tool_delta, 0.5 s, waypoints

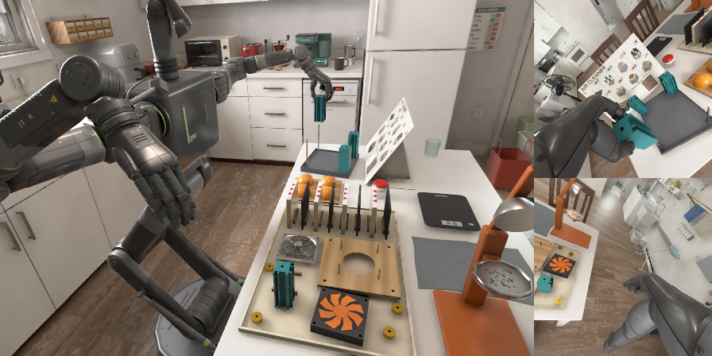R -185 292 469, 0 100 0, 78 0 -63, 96, tips 15 -12 123, 21 106 124, 4 106 125, -13 107 122, -28 104 102. L 226 414 1515, 1 100 0, -91 1 43, 34, tips 14 -20 124, 24 -65 125, 6 -73 125, -10 -43 56, -22 -42 51. Base. Camera 1452, -3 47 88, 100 6 0

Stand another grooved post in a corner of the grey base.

R500500500500500499500 L500502514500503502486t501481496i498510497m500509498r501501500l501501501 B500500500
